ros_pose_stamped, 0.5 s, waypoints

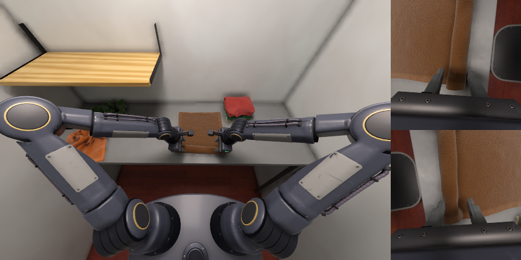R 407 -115 871, 26 23 -94, 97 -4 26, 45. L 410 66 872, 24 -26 -94, -96 4 -26, 47. Base. Head 0 52. Camera 48 0 1468, 61 0 -79, 0 -100 0
right_pose: {position: {x: 0.4072, y: -0.1150, z: 0.8714}, orientation: {x: 0.700, y: 0.692, z: 0.177, w: 0.009}}
right_gripper: {position: 0.0447}
left_pose: {position: {x: 0.4101, y: 0.0658, z: 0.8719}, orientation: {x: -0.668, y: 0.723, z: -0.179, w: 0.003}}
left_gripper: {position: 0.0471}
base: {forward: 0.0000, left: 0.0000, turn_left: 0.000}
head: {pan: 0.000, tilt: 0.908}

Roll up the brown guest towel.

right_pose: {position: {x: 0.4014, y: -0.1214, z: 0.8292}, orientation: {x: 0.715, y: 0.689, z: 0.109, w: 0.039}}
right_gripper: {position: 0.0337}
left_pose: {position: {x: 0.4098, y: 0.0646, z: 0.8291}, orientation: {x: -0.682, y: 0.722, z: -0.111, w: 0.034}}
left_gripper: {position: 0.0341}
base: {forward: 0.0000, left: -0.0001, turn_left: 0.000}
head: {pan: 0.002, tilt: 0.906}
